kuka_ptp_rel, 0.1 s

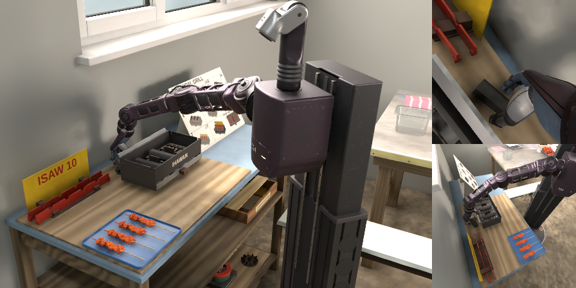R joints 49 67 -67 35 95 -53 -2, 400 -609 37, -29 21 -93, 77 -53 -36, 49, tips 12 8 105, 20 70 105, 6 70 106, -9 33 56, -18 34 49. Torso joints 688. Base. Camera 614 998 844, -31 -85 -41, -94 34 2

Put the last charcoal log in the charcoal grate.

PTP_REL {A1 -0.06, A2 -0.24, A3 0.07, A4 -0.37, A5 0.06, A6 0.07, A7 -0.21}
GRIP(49.7)
